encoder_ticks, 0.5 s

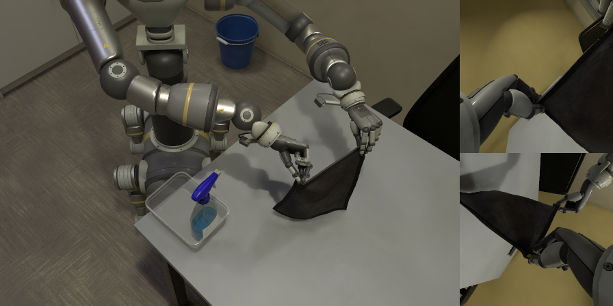R joints 75 -17 -93 60 24 -29 -23, 569 350 299, 87 21 -44, -29 95 -11, 0, tips 14 36 105, 21 44 106, 5 40 105, -8 36 47, -18 35 43. L joints -18 43 31 110 31 -37 20, 478 533 281, 52 16 -84, -79 -27 -55, 0, tips 13 -33 105, 21 -41 105, 5 -38 106, -8 -36 47, -18 -35 43. Torso joints 311. Camera 1089 126 1119, -59 6 -80, 7 100 2
2899,1856,992,2735,2326,1716,1782,0,14,36,105,21,44,106,5,40,105,-8,36,47,-18,35,43,1848,2542,2399,3305,2404,1629,2273,0,13,-33,105,21,-41,105,5,-38,106,-8,-36,47,-18,-35,43,311

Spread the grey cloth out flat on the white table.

2864,1812,1002,2646,2259,1740,1799,0,18,73,82,14,23,95,3,24,94,-8,36,47,-18,35,43,1894,2489,2388,3296,2309,1631,2283,0,18,-70,83,13,-22,95,2,-21,93,-8,-37,47,-18,-35,43,312
